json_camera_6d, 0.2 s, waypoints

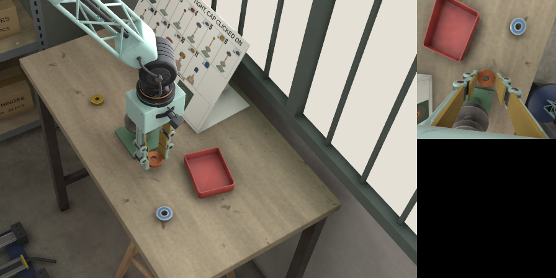R -143 41 1656, -9 62 78, -80 43 -43, 47. Camera 1379, 7 -62 -78
{"arm": {"position": [-0.143, 0.041, 1.656], "rotation": [0.599, 0.657, -0.457, -0.796, 0.428, -0.428], "gripper": 0.047}}

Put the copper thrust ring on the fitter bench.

{"arm": {"position": [-0.145, 0.056, 1.674], "rotation": [0.601, 0.652, -0.463, -0.796, 0.433, -0.423], "gripper": 0.037}}
